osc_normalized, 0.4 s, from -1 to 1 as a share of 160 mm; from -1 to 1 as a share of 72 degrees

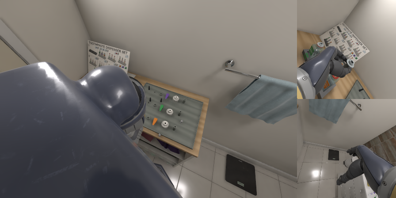R 412 -360 290, 0 0 -100, 100 9 0, 96, tips 15 -12 123, 21 106 124, 4 106 125, -13 107 122, -28 104 102. L 111 640 204, 97 12 -19, 12 -99 -1, 6, tips 16 -32 124, 16 -61 125, 7 -45 63, -10 -43 56, -22 -42 51. Base. Head 58 53. Camera 71 63 720, 32 50 -80, 85 -53 0

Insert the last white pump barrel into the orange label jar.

[0.000, 0.000, 0.000, 0.000, 0.000, 0.000, -1.00, 0.000, 0.000, 0.000, 0.000, 0.000, 0.000, 0.000, 0.000, 0.000, 0.000, 0.000, 0.000, 0.000, 0.000, 0.000, -0.003, -0.002, -0.280, 0.000, 0.000, 0.000, 1.00, 0.000, 0.000, 0.000, 0.000, 0.000, 0.000, 0.000, 0.000, 0.000, 0.000, 0.000, 0.000, 0.000, 0.000, 0.000, 0.000, 0.000, 0.000, 0.000, 0.000]
